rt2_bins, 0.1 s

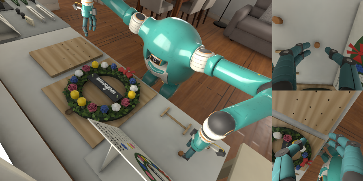R 385 -357 957, 0 1 -100, -85 -52 0, 60, tips 0 -39 145, 12 38 146, -12 38 146. L 473 443 829, -1 0 -100, 100 2 -1, 39, tips 0 29 145, 12 -27 147, -12 -27 147. Base. Camera 855 368 1413, -57 -37 -74, -68 71 16

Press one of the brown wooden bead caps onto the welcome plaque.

0 128 128 128 128 128 128 133 128 128 128 128 128 128 128 128 128 128 126 122 128 128 128 194 128 128 128 128 128 128 128 128 128 128 128 128
